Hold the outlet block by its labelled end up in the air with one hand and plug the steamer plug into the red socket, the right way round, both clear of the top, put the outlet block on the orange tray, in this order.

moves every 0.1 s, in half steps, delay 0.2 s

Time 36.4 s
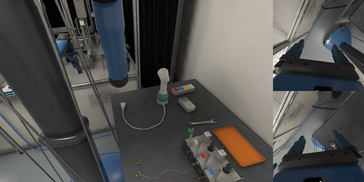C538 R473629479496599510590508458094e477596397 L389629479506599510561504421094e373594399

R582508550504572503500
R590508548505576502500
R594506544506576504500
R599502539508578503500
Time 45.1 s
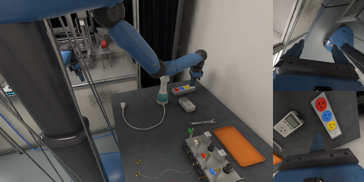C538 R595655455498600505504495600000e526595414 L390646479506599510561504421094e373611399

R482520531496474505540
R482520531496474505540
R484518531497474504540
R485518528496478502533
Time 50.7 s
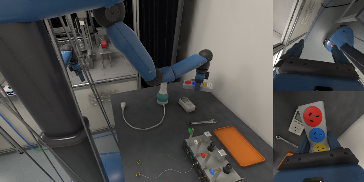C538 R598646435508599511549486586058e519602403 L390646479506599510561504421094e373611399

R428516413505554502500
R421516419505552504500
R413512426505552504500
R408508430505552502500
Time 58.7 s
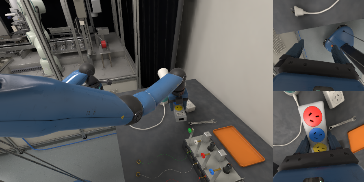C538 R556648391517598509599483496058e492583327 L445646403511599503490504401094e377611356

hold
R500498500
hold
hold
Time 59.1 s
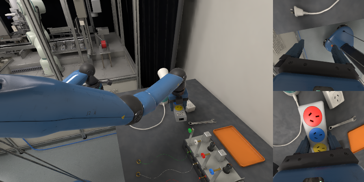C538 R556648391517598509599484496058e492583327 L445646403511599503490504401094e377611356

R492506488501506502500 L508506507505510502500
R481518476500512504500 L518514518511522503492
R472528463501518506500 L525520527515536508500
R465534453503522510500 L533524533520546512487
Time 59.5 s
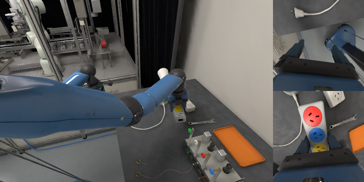C538 R555649389516598509599485493058e491584326 L446647405510599505484506401094e378611356

R455538442501526511500 L536526535522552513500
R448538437501530511500 L538524535523554515487
R442534435501530511500 L537520533522554516500
R443530437501528511500 L536518531521554519496
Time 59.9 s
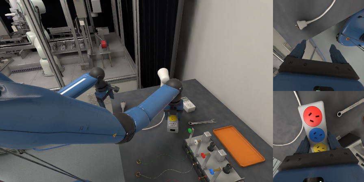C538 R546657378511599508596492475058e485594318 L454653412505598517449517415076e384609359

R452536446501522511500 L534516527521554519500
R463544458500518509500 L535514525519554519495
R479546477 L537512524518554522500
R492542493498502501500 L537510524518554522496
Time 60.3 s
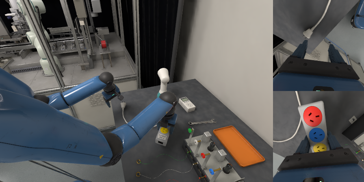C538 R534666366504600507590499456058e475604306 L462657419501595531417518447067e391607361

R497534499 L534508518518550522500
R500522500 L532506515515544521500
R500514500 L525502510513534516500
R500508500 L514500506507524510500
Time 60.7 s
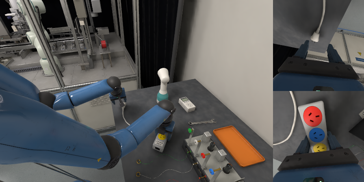C538 R532674364503600506589500454058e474605304 L470659424499590544401506486063e398604362

R497504499 L507500501505512504500
L502498499503502501497
L497498499500500500497
L498500501500500500497
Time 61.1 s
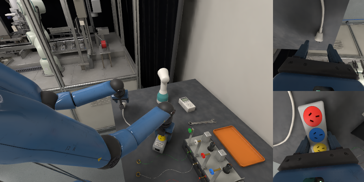C538 R532677364503600507589500454058e474605305 L473660425500587549400500501063e401602362

L500500500
L499498498500500500497
L499498498
hold
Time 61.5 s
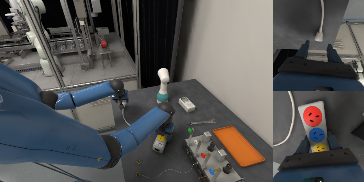C538 R532677364503600507589500454058e474605305 L473660425500587549400500501060e401602362

hold
R500498500500500500522
hold
hold
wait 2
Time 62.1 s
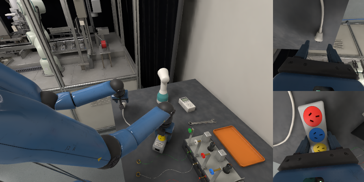C538 R532676364503600507589500454068e474604305 L473660425500587549400500501060e401602362

hold
R499490498502500499500 L500500500
R499470498505500497500
R497464495516500492500
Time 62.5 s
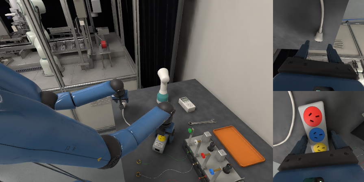C538 R532676364503600507589500454080e474604305 L473660425500587549400500501060e401602362

R495474491532500484500
R494486488545500477500
R492490484553500475500
R492490484553500473500
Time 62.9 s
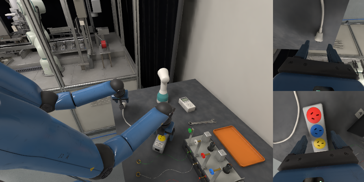C538 R532670363510597520589500454080e467609297 L473660425500587549400500501060e401602362

R493488486553500473500
R491488487552500474500
R492488484550500474500
R494488483543502478500
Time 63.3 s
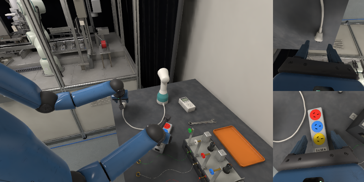C538 R530668360528579555589500454080e450613280 L473659425500587549400500501060e401602362

R495492487530502485500
R498496492518502491500
hold
hold
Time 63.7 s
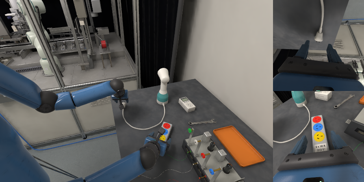C538 R528665357539553575589500454080e439613273 L473660425500587549400500501060e401602362

hold
hold
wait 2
R499500498
hold
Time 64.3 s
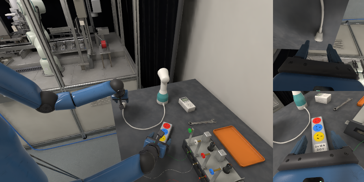C538 R529665356540550577588500453080e439613273 L473660425500587549400500501060e401602362

hold
R500500500
hold
R500502500500500500497 L500502500
R501510502500500500497 L499520503499498498500
R502520504 L498540505499496498493
R504526507 L499550507500498500500
R505528509500498500497 L500552509500500500487
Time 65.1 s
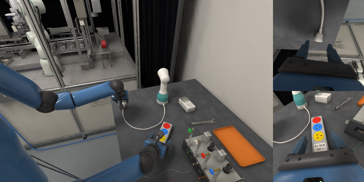C538 R529666356540550577588500453080e439613273 L473662425500587549400500500060e401602362

R505524506 L499546507
R502522504 L498534505
R501512502 L499518503
hold
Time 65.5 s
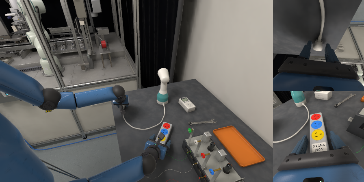C538 R530673358539550577589500454075e443613275 L473674427500588548400500499047e404600365

hold
R500500500500500500460 L499498498500500500460
R500500500500500500460 L500500500500500500460
R500498500500500500460 L500500500500500500460
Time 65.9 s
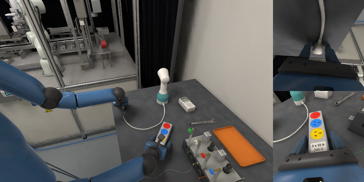C538 R530674358540550577589500454075e443613275 L473675427500587548400500499047e404600365

hold
R500500500499500498460
R500500500499500498490 L500500500500500500464
R499500498500500500490
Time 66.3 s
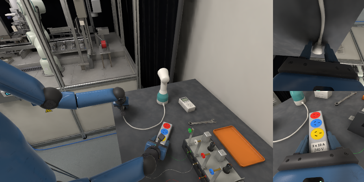C538 R530674358539550577589500454058e443614275 L473675427500587548400500499036e404600365

R500500500500500500490
R500500500
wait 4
R499484498501500502500 L500476500497498499500
R495470494502498504500 L499452498495496496500
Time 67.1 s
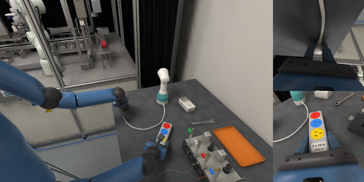C538 R530674358540550577589500454058e443613275 L473675427500587549400500499030e404600365

R488468481503494510500 L502434495486484489500
R478474466505492518500 L503426492475474481500
R473480460506490521500 L506420490468468476500
R473486460506488521500 L505422488467466474500
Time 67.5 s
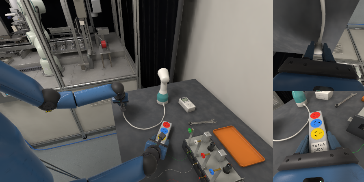C538 R529670356536551578590504456058e441613274 L473666426501590544400504493030e402601365

R472488458505486522500 L508422489466466473500
R472486458506486524500 L512422487464464474500
R473484460506488524500 L518424482464464474500
R474480466505488522500 L526432471464466474500
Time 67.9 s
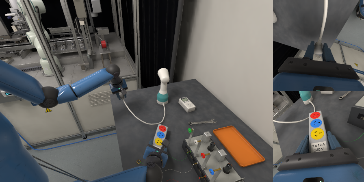C538 R522666347520553583591521465058e438613274 L474649424511597522408518467030e400601369

R475472477506490520500 L543440456464466474500
R477464489506492515500 L558450441467466474500
R480464501504494512500 L572466425468466476500
R486464512501496506500 L581480416469468475500
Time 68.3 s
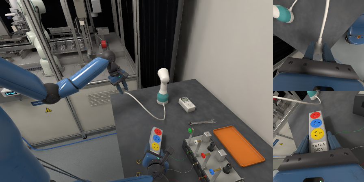C538 R516662340504552586589537474058e438613275 L480634417528596500425522438030e401599373

R491466518502496504500 L585486412472472476500
R494468519 L585488412473474478500
R494470519 L585488412473474478500
R494470519 L584488414473472478500
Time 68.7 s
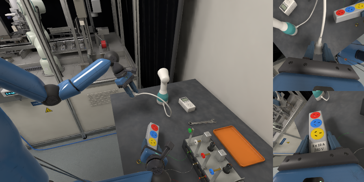C538 R513654342497551586587543477058e437613275 L497628400546588487445516418030e404599368

R494472519501500502500 L584488414473472478500
R494476514 L581490416475474477500
R497484508 L565502426478476480500
L544514441481480485500
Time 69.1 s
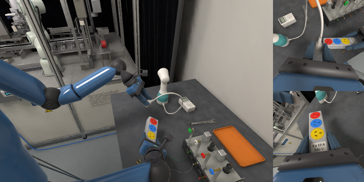C538 R512648346497551586587544478058e437613274 L516626380562576481466504406030e407599362

L518524469489490492500
L495528491497496495500
L491518500
L494506501
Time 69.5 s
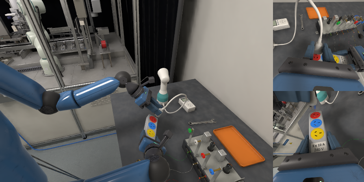C538 R512646347497550586587544478058e437613274 L526628367572567480479494402030e408600357

L498500501
hold
hold
hold
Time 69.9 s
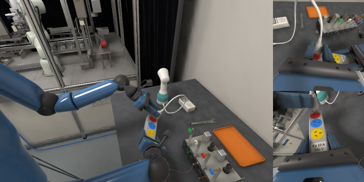C538 R511646347497550586587544478058e437613274 L525631368573565481479494402030e406601357

hold
hold
R499500498505498504500 L500500500502498499500
R501502497508494507500 L502500499504494498500
R504504498510492511500 L501502497505492497500
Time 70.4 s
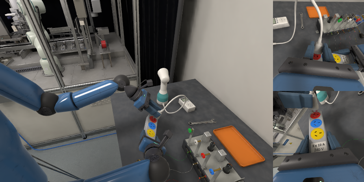C538 R512646347497550586587544478058e437613274 L525631368573566481479494402030e406601357

R504504498510490515500 L501502497507490496500
R504502498509492513500 L499502498505490497500
R502502499507494510500 L499502498504492498500
hold
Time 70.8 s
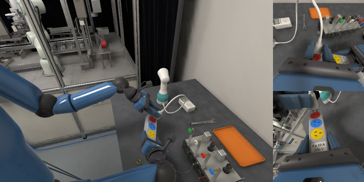C538 R512647347487544589584553486058e442613276 L525631367575565487485499401030e404602355

hold
hold
hold
L496502502
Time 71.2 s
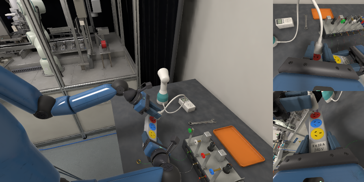C538 R512648347483540590582557490058e445614277 L525632367576564491488500401030e403603354

L494508501
L494508501502500499500
L494506501
R499498498503500501500 L494506501
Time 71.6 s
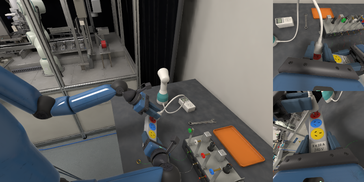C538 R512648347483540590582557490058e445614277 L525633367576564491488500401030e403603354

L494508501
L494508501498498501500
L492510502499498503500
L496506502501498506500
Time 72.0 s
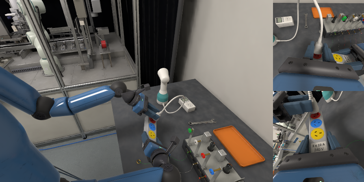C538 R512648347483540590582557490058e445614277 L523634367576564491488500401030e402604354

L496504502501498506500
L496500502498500496500
L494500501498500487500
L495502503499498494500
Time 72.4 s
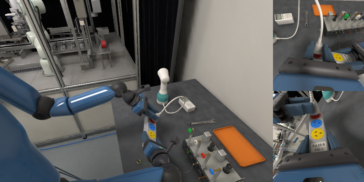C538 R512648347482540590582557491058e445614277 L523636368575566491489499401030e402603354

L496502502500498504500
hold
hold
L500500500501500502500
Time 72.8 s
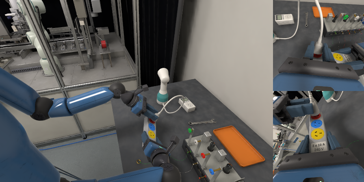C538 R512648347482540590582557491058e445614277 L522636368576564491490498401030e400604353

hold
L498502501501500506500
L498502501499500507500
L496500502498498496500
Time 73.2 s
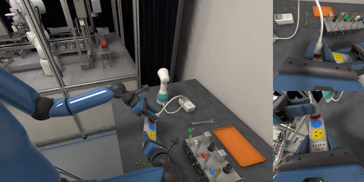C538 R512648347482540590582557491058e445614277 L522636368576565491490498401030e400604354

L494500501498498487500
L496500500500498496500
L498502501500500504500
L498502501501500506500
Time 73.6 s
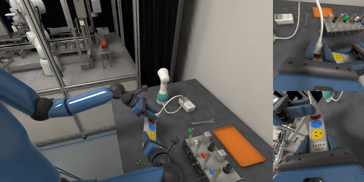C538 R512648347482540590582557491058e445614277 L522636368578562491491497400030e399605353

L498502501
hold
L498500501500500500500
hold
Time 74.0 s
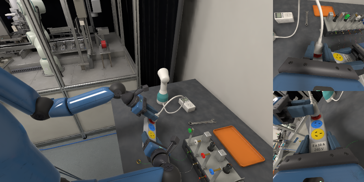C538 R512648347482540590582557491058e445614277 L522637368576565491491496400030e400604354

hold
L498498501500500500540
L500498500500500500540
L500498500502500499540
L497496499502502499540
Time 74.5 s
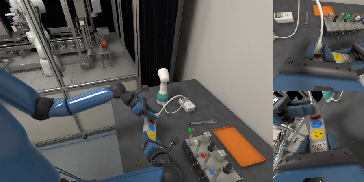C538 R512648347482540590582557491058e445614277 L522637368576564491491496400030e400604354

L482482500502502499540
L468472503506504499540
L470482502524516499530
L480496501541530497500
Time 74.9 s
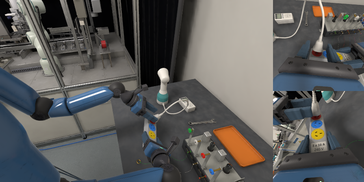C538 R513648347483540590582557490058e445614277 L521635368576564490490497401064e399605354

L488504499549536495500
L491508500551536494500
L493508499551536494500
L493508499551538494500
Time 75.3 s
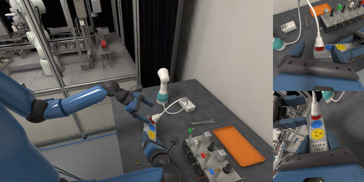C538 R512648347483540590582557490058e445614277 L515633369576564493472524407094e394607352

L490508498551538494500
L490508498551536494500
L490508498551536494500
L493506499551536494500
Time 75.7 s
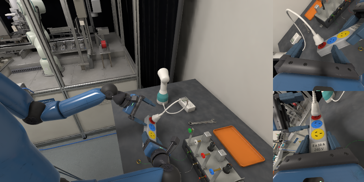C538 R512648347483540590582557490058e445614277 L514635369578562496451558435094e391608351

L493508499549536495500
L493506499547534496500
L493504499538526496500
L495502498525518496500
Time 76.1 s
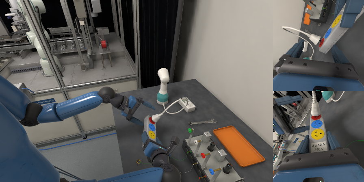C538 R512648347483540590582557490058e445614277 L512637368580560498441578478094e388609350

L496502500513510498500
L498500501
hold
hold
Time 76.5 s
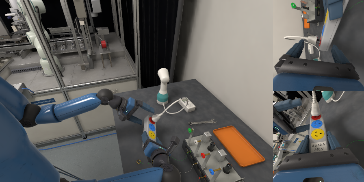C538 R512648347483540590582557490058e445614277 L511638368581558499442581503094e386610350

L508506498
L517512498
L521514498
L521514498
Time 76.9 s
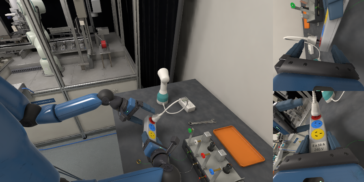C538 R512648347483540590582557490058e445614277 L512639368581558499442581503094e387610350

L520512499500498500500
L517512498499498503481
L508508498
L499504498500500500465
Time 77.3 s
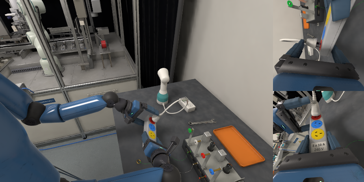C538 R512648347483540590582557490058e445614277 L517642368581558499442581503094e391608350

L496504500
L497502499500500500476
L496502500500500500500
L496504500499500498500
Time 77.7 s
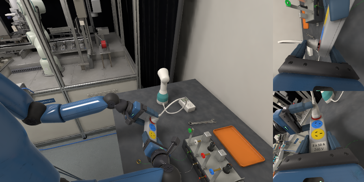C538 R513648346484539591581558490058e445614277 L517644368581558499442581503077e392608351

L498502501498500496500
hold
L498500501500500500500
hold
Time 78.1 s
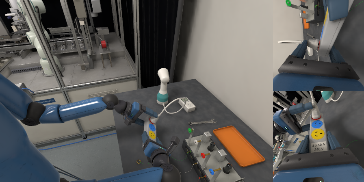C538 R512648347483540590581557489058e445614277 L517644368583556499444583502075e390608350

hold
L500500500500500500500
hold
hold
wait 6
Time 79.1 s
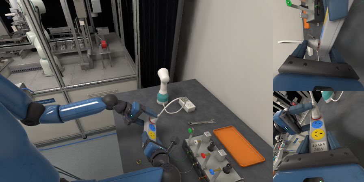C538 R512648347483540590581557490058e445614277 L517644368583556499444583502075e390609350

hold
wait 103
L500498500500500500523
hold
hold
